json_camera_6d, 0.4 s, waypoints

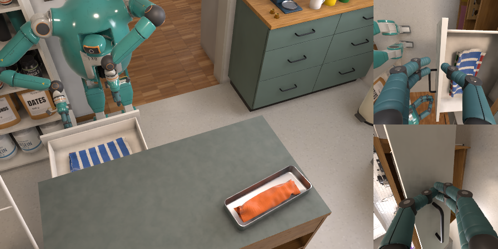R -616 30 1725, 28 96 -3, -21 9 97, 0, tips 0 -4 145, 12 5 146, -12 6 146. L -351 -118 1690, 3 71 70, 33 66 -68, 20, tips 0 19 145, 12 -18 147, -12 -18 146. Base. Camera 2101, -1 -66 -76
{"right": {"position": [-0.616, 0.030, 1.725], "rotation": [-0.937, 0.268, -0.225, -0.209, 0.088, 0.974], "gripper": 0.000, "thumb": [0.000, -0.004, 0.145], "index": [0.012, 0.005, 0.146], "middle": [-0.012, 0.006, 0.146]}, "left": {"position": [-0.351, -0.118, 1.690], "rotation": [0.945, -0.252, 0.211, 0.327, 0.658, -0.678], "gripper": 0.020, "thumb": [0.000, 0.019, 0.145], "index": [0.012, -0.018, 0.147], "middle": [-0.012, -0.018, 0.146]}, "base": [0.000, 0.000, 0.000]}

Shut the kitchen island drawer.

{"right": {"position": [-0.613, 0.042, 1.724], "rotation": [-0.937, 0.267, -0.226, -0.174, 0.206, 0.963], "gripper": 0.000, "thumb": [0.000, -0.003, 0.144], "index": [0.012, 0.003, 0.146], "middle": [-0.012, 0.005, 0.145]}, "left": {"position": [-0.351, -0.118, 1.690], "rotation": [0.945, -0.252, 0.211, 0.327, 0.658, -0.678], "gripper": 0.020, "thumb": [0.000, 0.020, 0.146], "index": [0.012, -0.018, 0.146], "middle": [-0.012, -0.019, 0.146]}, "base": [0.000, 0.000, 0.000]}
